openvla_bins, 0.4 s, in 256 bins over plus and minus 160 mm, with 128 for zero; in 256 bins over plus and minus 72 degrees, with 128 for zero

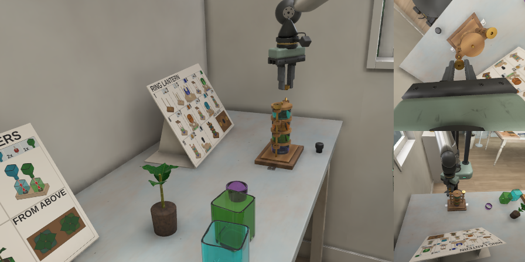R 287 -148 1101, 6 94 35, -89 20 -40, 23. Base. Camera 489, -6 -94 -34

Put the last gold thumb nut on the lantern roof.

130 135 130 128 127 128 41 128 128 128
